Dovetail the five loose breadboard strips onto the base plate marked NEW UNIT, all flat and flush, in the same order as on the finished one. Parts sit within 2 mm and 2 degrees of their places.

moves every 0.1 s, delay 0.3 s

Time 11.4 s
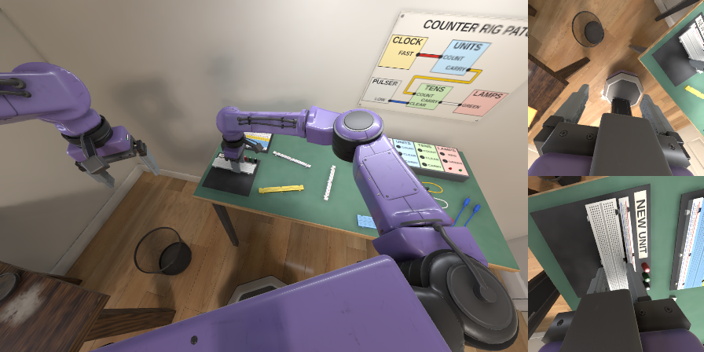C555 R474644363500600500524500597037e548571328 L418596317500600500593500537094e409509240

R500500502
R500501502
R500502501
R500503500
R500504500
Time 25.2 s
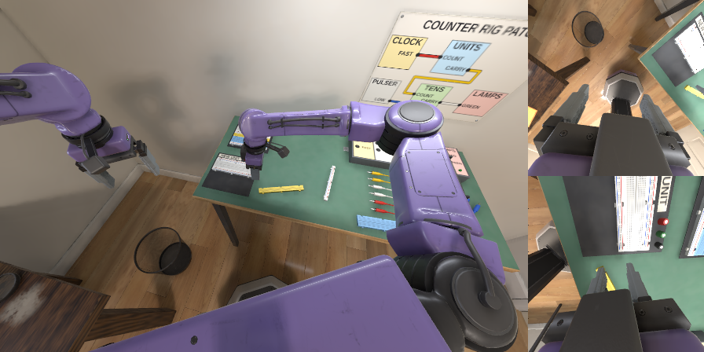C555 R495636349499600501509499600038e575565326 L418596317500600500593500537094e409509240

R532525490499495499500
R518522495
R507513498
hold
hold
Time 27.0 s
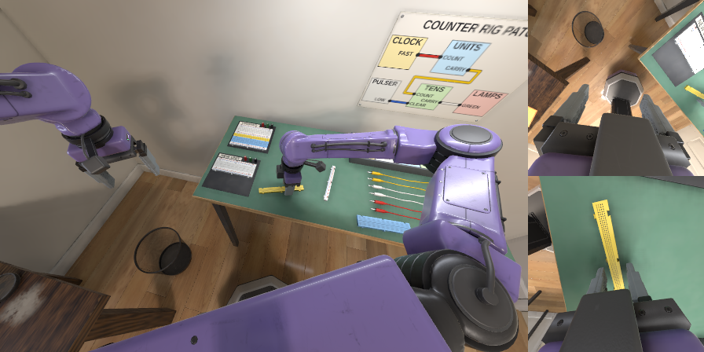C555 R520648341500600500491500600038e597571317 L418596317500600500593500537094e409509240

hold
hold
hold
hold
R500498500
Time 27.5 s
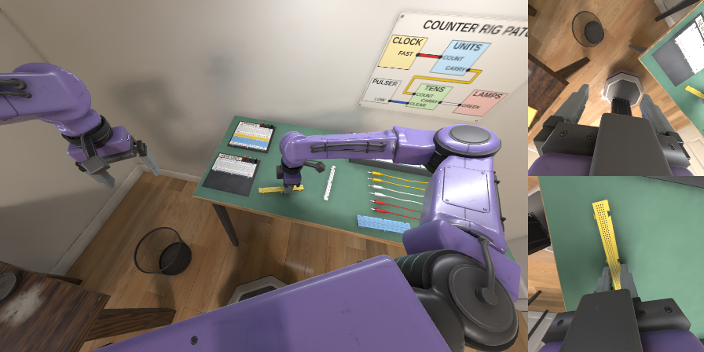C555 R520649341500600500491500600018e597571317 L418596317500600500593500537094e409509240

R500496500
R500491500
R501489500e503498498
R501490500e503500498
hold
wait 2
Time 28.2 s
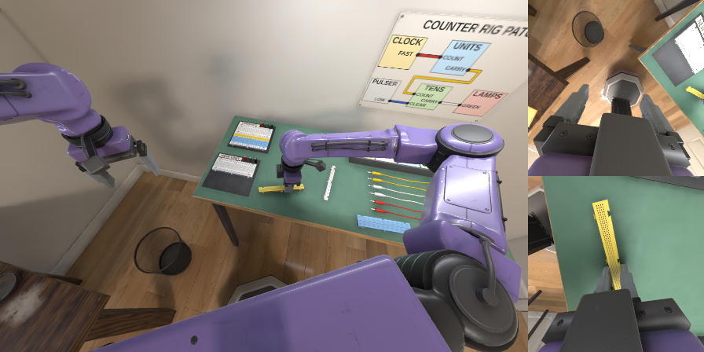C555 R520646341500600500491500600018e598570316 L418596317500600500593500537094e409509240

R499494500
R497487501
R487479503
R474475505500501500500
R456479509500505500500
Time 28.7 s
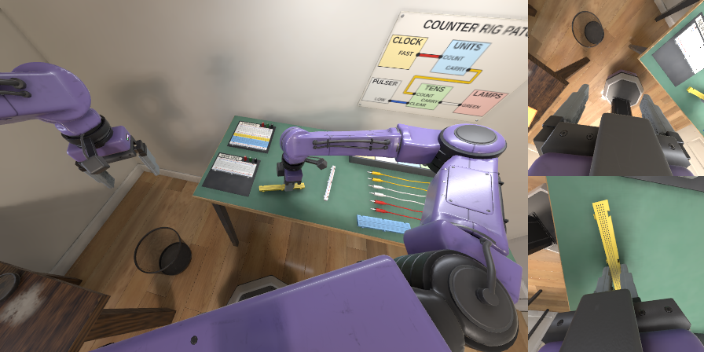C555 R520644341500600500491500600018e598570316 L418596317500600500593500537094e409509240

R443485513500510500500e448491525
R434493515500515500500e439494525
R431497515501517501500e435496521
R431501515501518501500e434499516
R433503514501517501500e433502511
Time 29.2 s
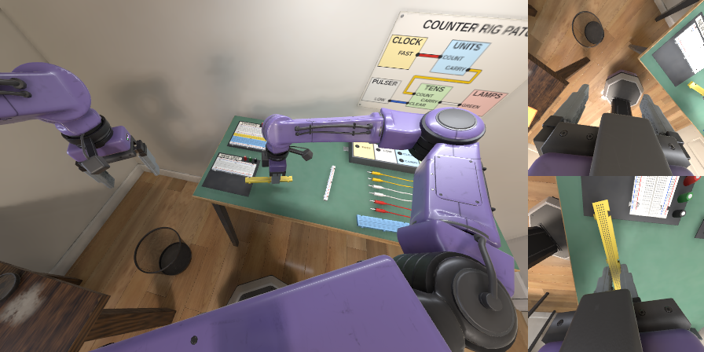C555 R503636345501600499500501600018e582565324 L418596317500600500593500537094e409509240

R441508512501514501500e441505506
R450512511501509501500e450508502
R466515508501505501500e466510500
R479514505e477512500
R491510502e490508500
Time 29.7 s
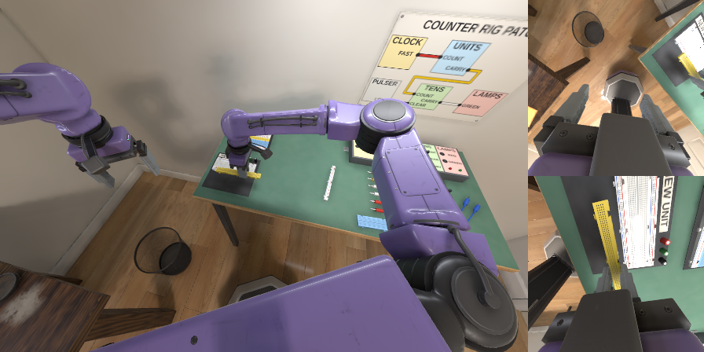C555 R479637350501600500521500598018e560565328 L418596317500600500593500537094e409509240

R497505501
hold
hold
hold
hold
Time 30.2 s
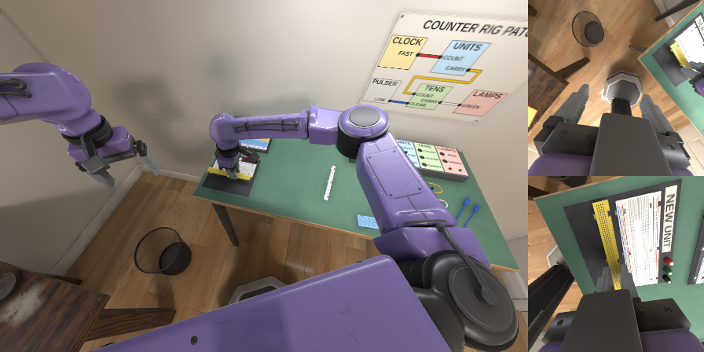C555 R471642351500600500524500597018e550568328 L418596317500600500593500537094e409509240

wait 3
R500502501
R501505503
R501507504
R502508504
R501507503
R501507502
R501505502
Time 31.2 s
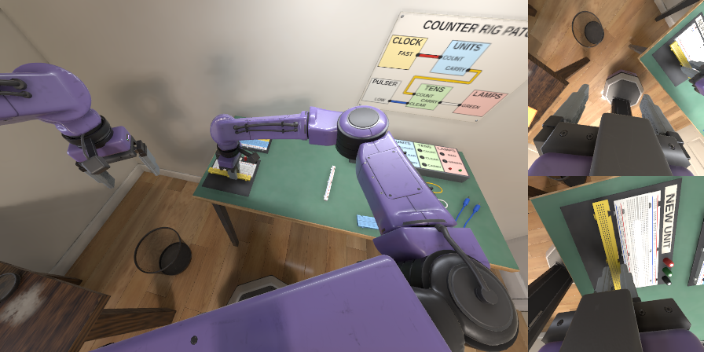C555 R472643352500600500524500597018e550569328 L418596317500600500593500537094e409509240

R501503502
R501501503
hold
R500501501
R500502500
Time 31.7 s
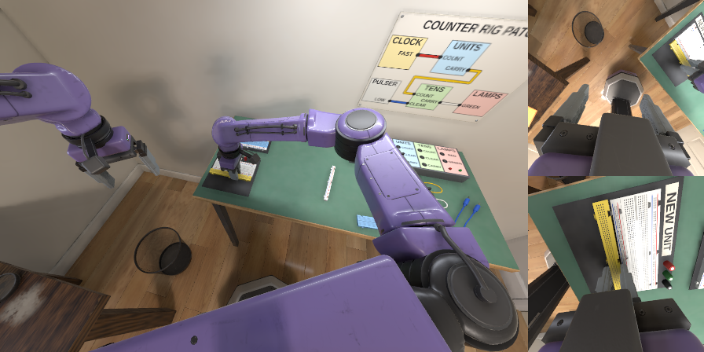C555 R472646353500600500524500597018e550570328 L418596317500600500593500537094e409509240

R500503500
R500504500
hold
hold
R500501500500500500510
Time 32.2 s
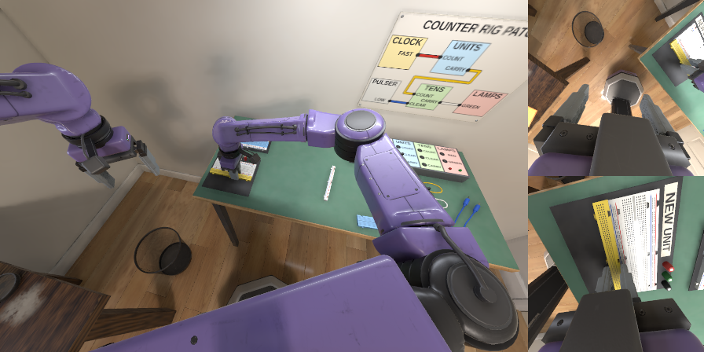C555 R472646354500600500524500597018e549571328 L418596317500600500593500537094e409509240

R500501500499500500507
hold
hold
R500501500500500500500
R500498499
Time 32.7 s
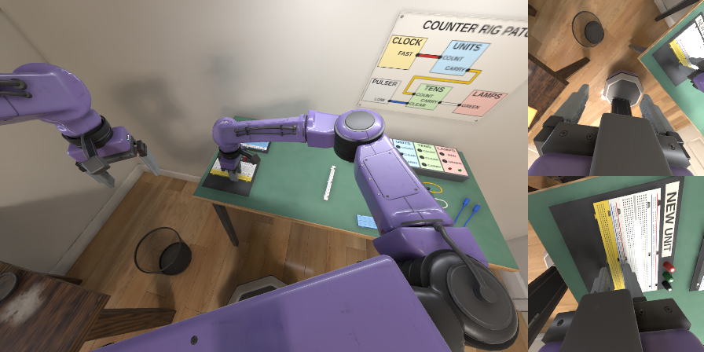C555 R472647354500600500524500597025e549571328 L418596317500600500593500537094e409509240

R500495497
R499495493
R498497491
R498503492
R499506497
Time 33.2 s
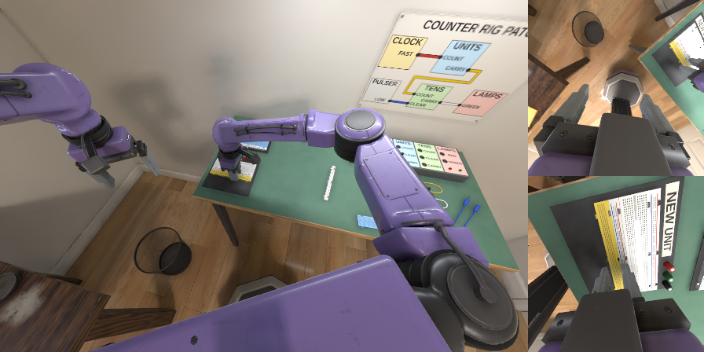C555 R472646353500600500524500597025e549570328 L418596317500600500593500537094e409509240

hold
R500504501
hold
hold
hold
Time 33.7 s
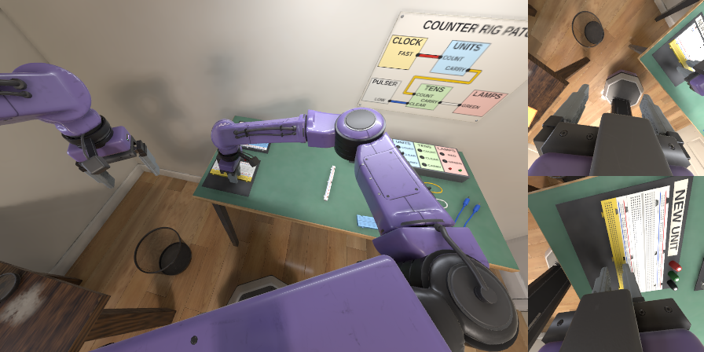C555 R472647351500600500524500597025e549570328 L418596317500600500593500537094e409509240

R500496500e502500500
R502489500e506497500
R510477498e514491501
R522469494500500500532 Le497501500
R540472490
R555481486
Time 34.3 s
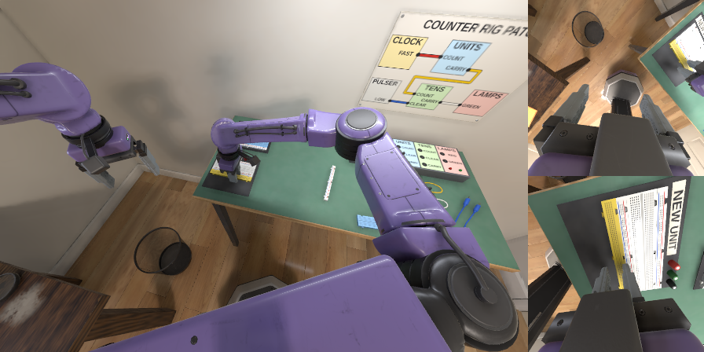C555 R472644351500600500524500597025e551569328 L418596317500600500593500537094e409509240

R564491484500499500500
R568496483e568493486
R569499482e568499481
R569500482499499499500e567503476
R569501481e564504471
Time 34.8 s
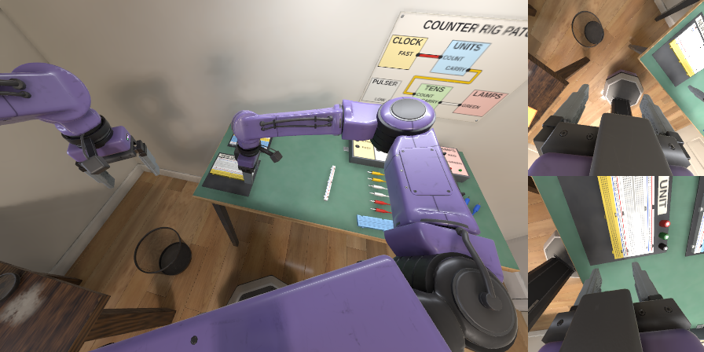C555 R493636346499600501523499597057e573563326 L418596317500600500593500537094e408510240

R569501482499499499500e563506465
R569500482e561508459
R570500482499499499500
R570500482499498499500
R569500482
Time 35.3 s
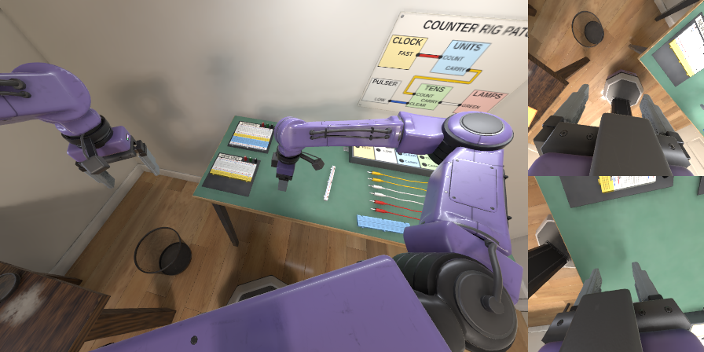C555 R519636340499600501522500598057e595564317 L418596317500600500593500537094e408510240

R569501482
R569501482500499499500
R569501482
R569501482500499499500
R568501479e518522423
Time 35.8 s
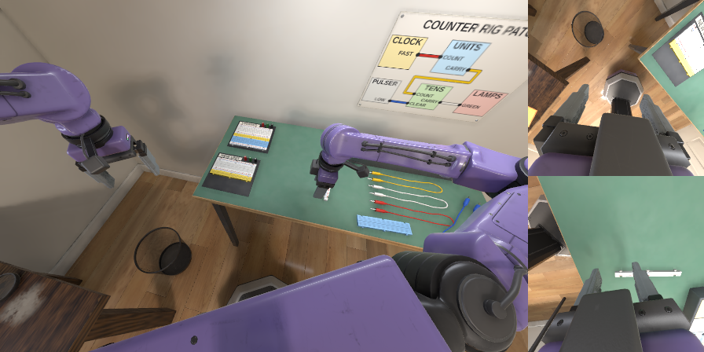C555 R547636333500600500520500598057e619569295 L418596317500600500593500537094e408510240

R567501476499499499500
R565500470499499499500
R562500465
R558503460499499499500
R554507458
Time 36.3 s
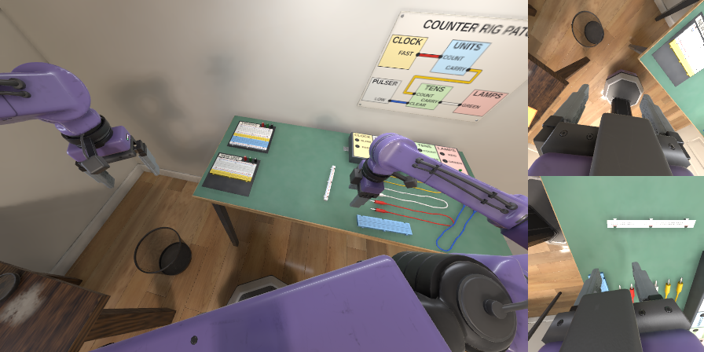C555 R578636324500600501519500598057e630581257 L418596317500600500593500537094e408510240

R545516462
R535523470500499500500e477519451
R523525481e482518470
R514522490
R507514496
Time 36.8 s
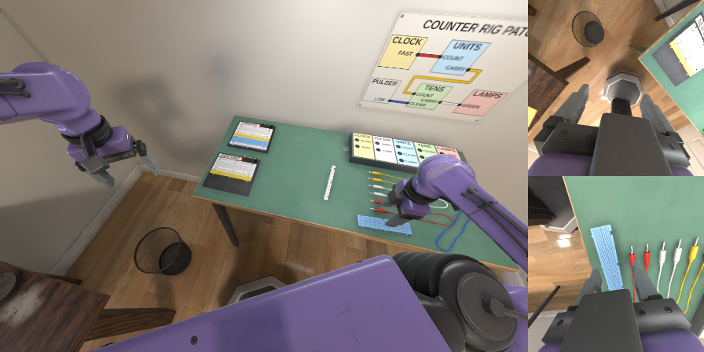C555 R598638310500600500518500598057e625586233 L418596317500600500593500537094e408510240

hold
hold
hold
hold
hold
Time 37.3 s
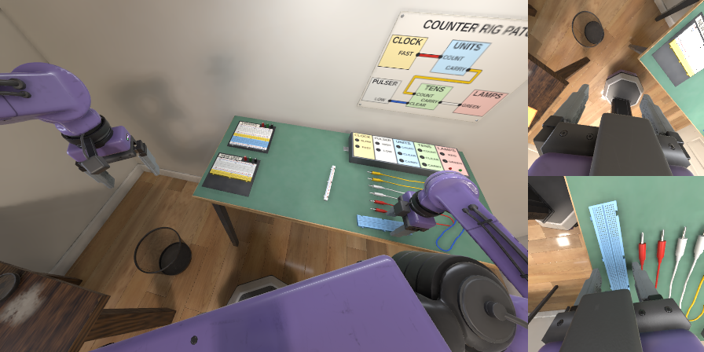C555 R603645306500600500517500599057e620591224 L418596317500600500593500537094e408510240

hold
R500503501
R500506501e502496502
R500508501e503492503
R500508500e503491502
Re502493501
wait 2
R500500500
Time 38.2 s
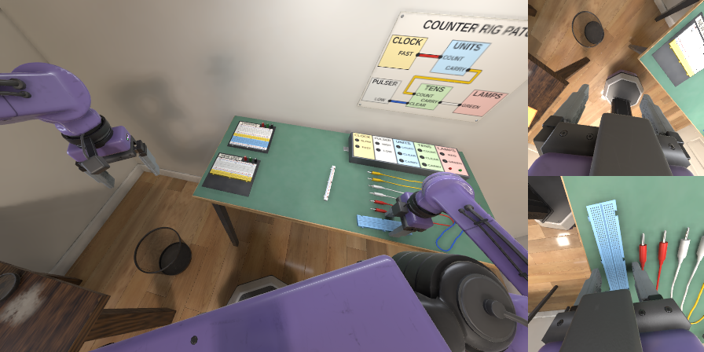C555 R603648307500600500517500599057e621589225 L418596317500600500593500537094e408510240

R500500500500500499460
R500500500500500500460
R500500500500500500460
R500500500500500500490
R500500500500500500490
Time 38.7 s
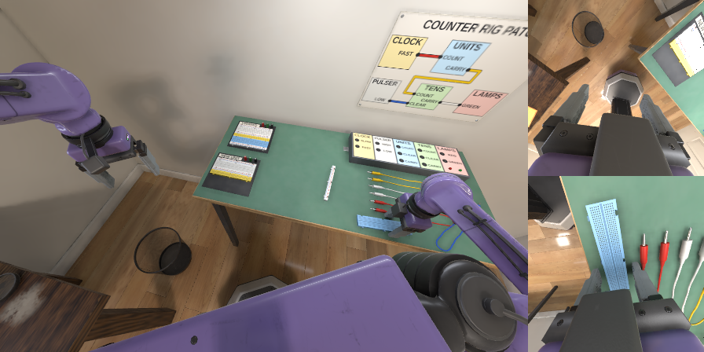C555 R603648307500600500517500598049e621589225 L418596317500600500593500537094e408510240

R500498500500500500490
R500496500
R500491500
R500489500
R500491500
R500495500
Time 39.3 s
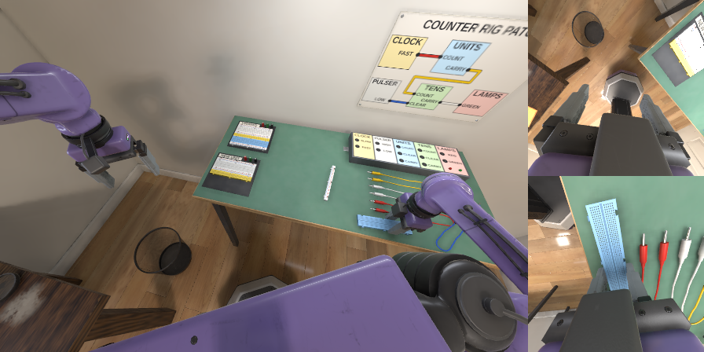C555 R603648307500600500517500599037e621588225 L418596317500600500593500537094e408510240

hold
hold
hold
R500493500
R498486501
R490478508
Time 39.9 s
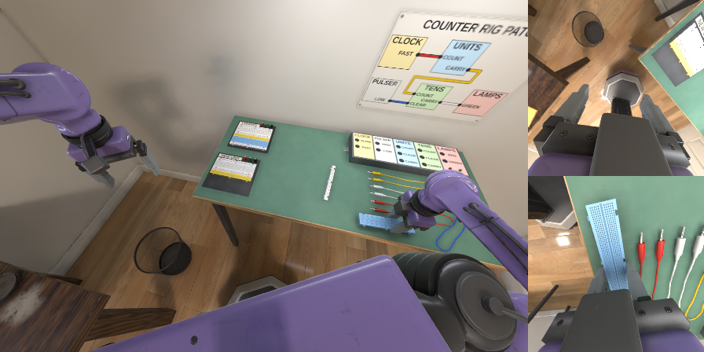C555 R603645307500600500517500598037e622587225 L418596317500600500593500537094e408510240

R479475516
R465480527e519488546
R455487535e520488562
R448494539e517489573
R444497538500501500500
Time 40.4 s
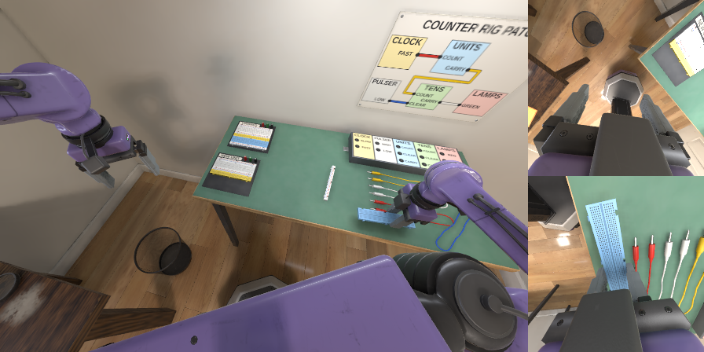C555 R599638310500600500517500598037e624584228 L418596317500600500593500537094e408510240

R440499534
R437500528
R435500522501501501500
R433500517
R432499514501502501500
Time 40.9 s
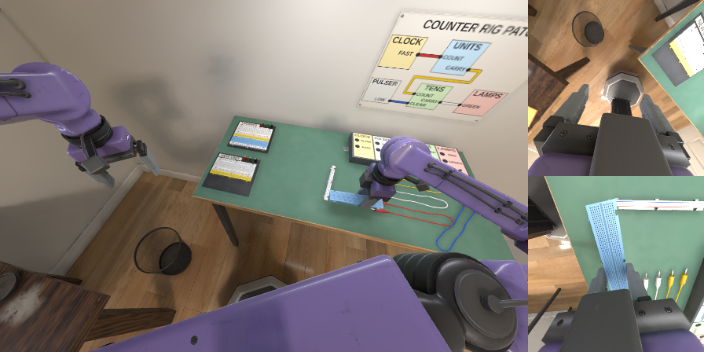C555 R574636325501600499518500598037e630578263 L418596317500600500593500537094e408510240

R432500513
R432500512
R432500512500501501500
R431499512500501501500
R431499512e448490555
